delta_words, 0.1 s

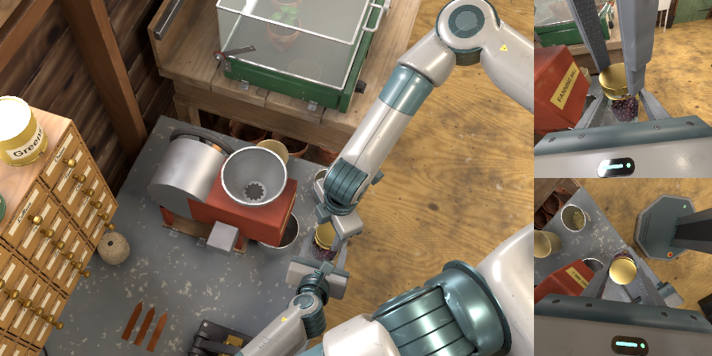R 159 1158 462, 0 100 0, 41 0 -91, 60. L 162 1226 473, 26 50 83, 95 0 -30, 70. Camera 1386, 1 89 46, 100 -1 0

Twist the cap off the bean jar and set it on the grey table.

R up 4 ccw 1 close 10 L up 1 tipaway 0 close 10
